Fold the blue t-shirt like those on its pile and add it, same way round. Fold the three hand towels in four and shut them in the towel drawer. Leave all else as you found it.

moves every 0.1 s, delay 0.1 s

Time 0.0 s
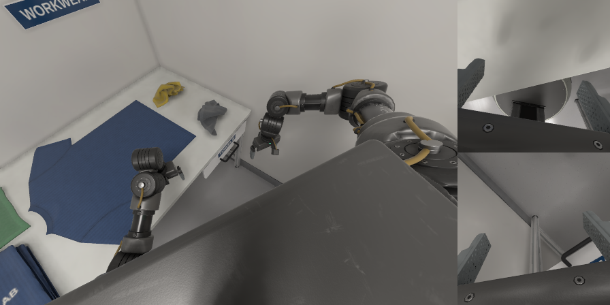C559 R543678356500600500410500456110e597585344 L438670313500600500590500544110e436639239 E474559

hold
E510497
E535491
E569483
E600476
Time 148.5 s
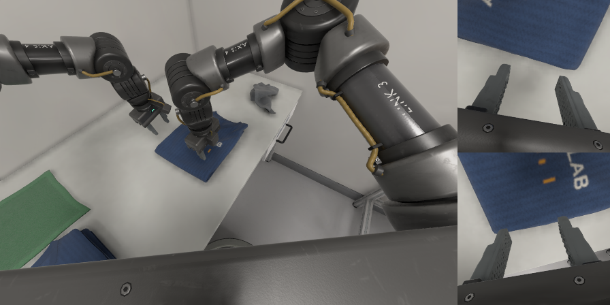C555 R483622335505599512554488584056e535527329 L435622363504598517446516417054e391533312 E495555

R483515476 L488516478495500499500
R486517481 L490518482495500499500
R491518486499500500500 L493519487496500499500
R496518493 L497518493
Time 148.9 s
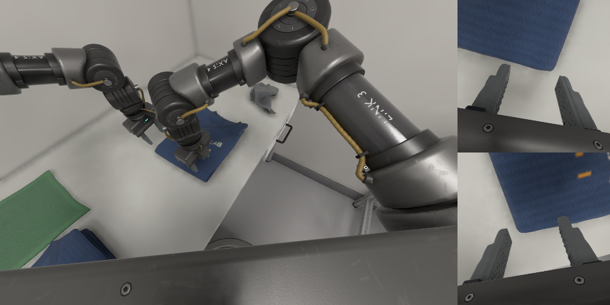C555 R477628326506599510553489584056e527532326 L430628355505599511447512416054e385536309 E495555

R499517497 L500517497
R500517499 L500517499
R500515500 L500515500e503507503
R500511500 L500511500
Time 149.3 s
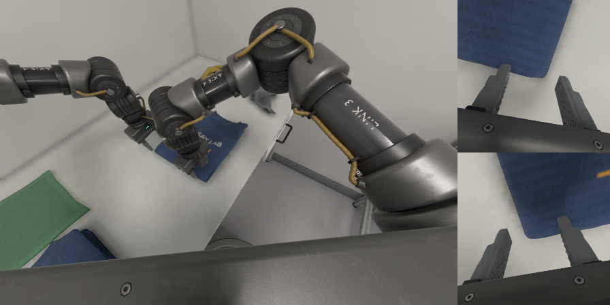C555 R475634324506599509554489584056e524537326 L429634353506599509447511416054e384540309 E495555

hold
hold
hold
R501503500 L500503500
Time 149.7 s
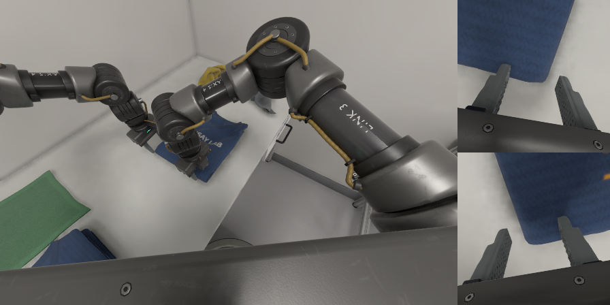C555 R475637324506599509553489584056e524539326 L429637353506599509447511416054e385542310 E495555

R501508499 L500507500
R501511499 L501511499
R501511499 L501511499
R501510499 L501511499
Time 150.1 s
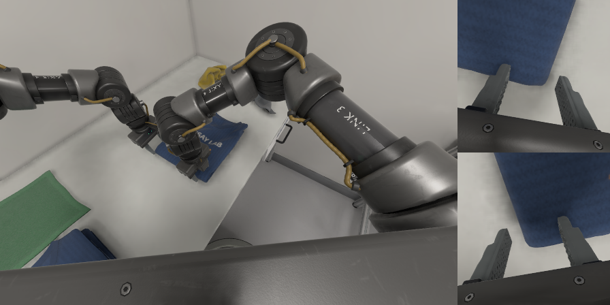C555 R476641324506599509553489584056e524542327 L429641353506599509447511416054e385544310 E495555

R501511498 L501510499
R501511498 L501511499
R502511499 L501511499
R502510500 L501511499
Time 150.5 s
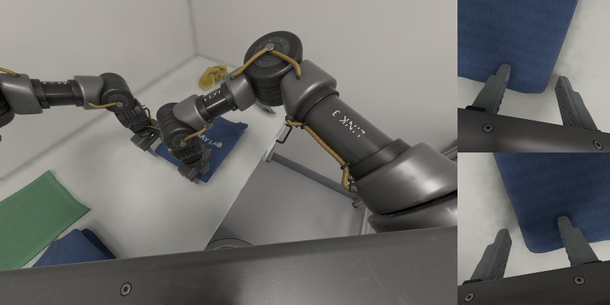C555 R476645323506599509553489584056e523545327 L430645353506599509447511416054e386547311 E495555

R502510499 L501510500
R501507499
hold
L500501499
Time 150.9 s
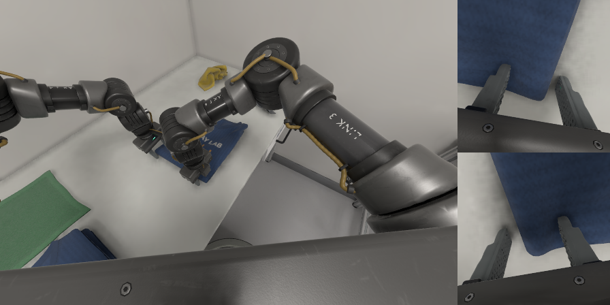C555 R476647323506599509553489584056e523547327 L430647353506599509447511416054e386548311 E495555

hold
hold
R501502501499500500495 L501501501499500500496
R502502502500500500489 L502501503500500500491
R503502503 L503501504
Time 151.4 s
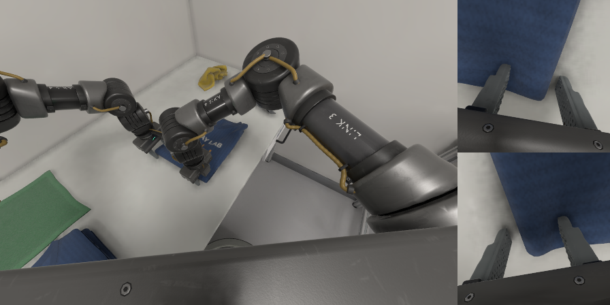C555 R476647324506599509553489584056e523547327 L430647353506599509447511416052e386548311 E495555

R503501503500500500489 L503502503500500500495
R502502503500500499500 L502501503500500499500
R502502503500500499494 L502502503500500499494
R502502504 L502501503501500499500
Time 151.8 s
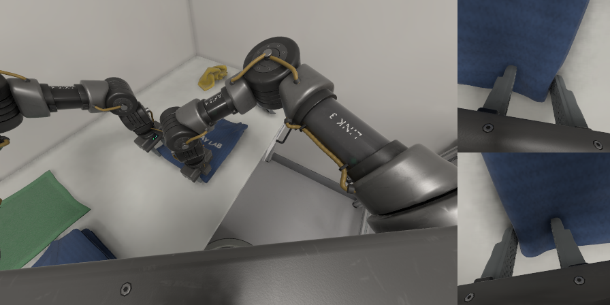C555 R477647325507599511553487584035e523546327 L431647355507599510447512416035e386549312 E495555

R502502503500500500494 L502502503501500500494
R503502504501500500500 L502502503
R502502503501500500494 L502502503500500500495
R503502504 L502502503
